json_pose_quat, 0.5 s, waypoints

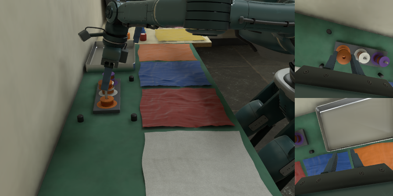R 477 -280 113, 25 0 -97, 1 -100 0, 40. L 572 101 85, 25 1 -97, 1 -100 0, 40. Base. Camera 476 939 449, -3 -89 -45, -100 4 -1
{"right": {"position": [0.477, -0.280, 0.113], "rotation": [0.002, -0.992, -0.003, -0.128], "gripper": 0.040}, "left": {"position": [0.572, 0.101, 0.085], "rotation": [0.002, -0.992, -0.003, -0.128], "gripper": 0.040}, "base": [0.000, 0.000, 0.000]}

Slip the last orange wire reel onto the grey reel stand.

{"left": {"position": [0.572, 0.101, 0.068], "gripper": 0.030}}
